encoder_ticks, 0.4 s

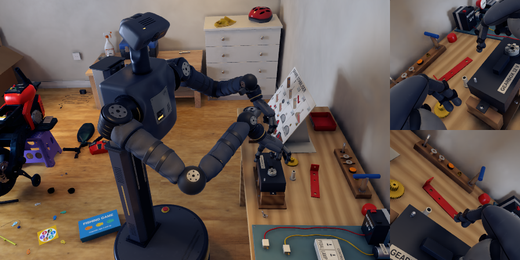R joints 64 9 -69 93 35 -83 51, 552 81 152, 0 0 -100, 93 38 0, 96, tips 15 -12 123, 24 106 124, 6 107 125, -10 40 66, -21 39 59. L joints 16 50 -8 126 57 -80 33, 469 239 173, -4 -29 -96, -99 14 0, 46, tips 15 -16 125, 24 -77 126, 6 -77 125, -10 -40 66, -22 -39 60. Torso joints 690. Base. Camera 744 -943 990, -38 74 -56, 90 42 -6
2772,2150,1259,3106,2441,1106,2629,96,15,-12,123,24,106,124,6,107,125,-10,40,66,-21,39,59,2227,2613,1958,3482,2699,1134,2429,46,15,-16,125,24,-77,126,6,-77,125,-10,-40,66,-22,-39,60,690,0,0,2048

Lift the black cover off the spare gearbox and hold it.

2738,2152,1240,3089,2407,1140,2637,96,15,-12,123,24,106,124,6,106,125,-10,40,66,-21,39,59,2227,2613,1958,3482,2699,1134,2429,47,15,-15,124,24,-78,125,6,-77,125,-10,-40,66,-22,-39,60,690,0,0,2048
